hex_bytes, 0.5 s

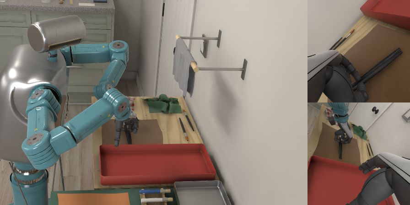R -43 847 1343, 0 100 0, 45 1 89, 96, tips 15 -12 123, 21 106 124, 4 106 125. L -46 1006 1640, 0 100 0, -99 0 -17, 1, tips 18 -34 107, 19 -55 107, 6 -45 64. Base. Camera 1019, 3 46 89, 100 -8 0

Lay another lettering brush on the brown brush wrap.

800800800800800800000800800800800800800800800800800800800800800800F1D7FE8628147F67A0819800807813800800800
